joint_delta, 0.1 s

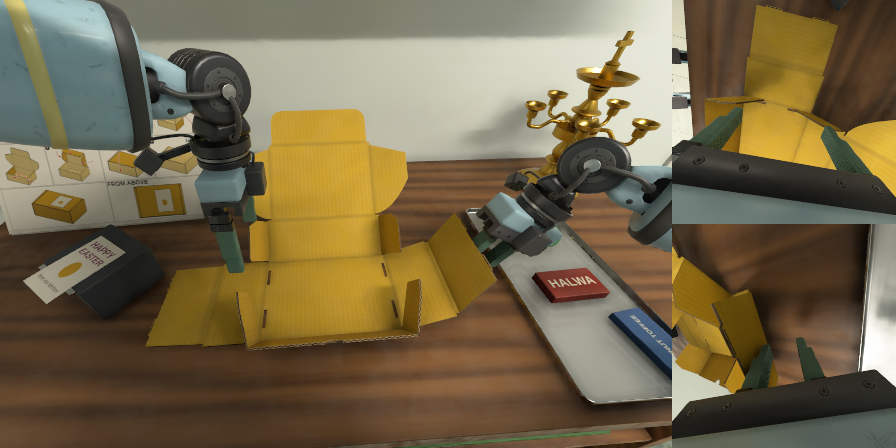R joints 106 66 -73 103 -72 75 -143, 505 -283 55, 3 50 -87, -4 -87 -50, 35. L joints 149 13 -120 78 -54 80 -41, 552 80 124, -10 2 -99, 99 -6 -10, 110. Torso joints 340. Base. Head -8 41. Camera 219 -12 428, 74 -11 -66, -14 -99 0

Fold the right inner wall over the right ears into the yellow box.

L487500496503491487503500 B500500500
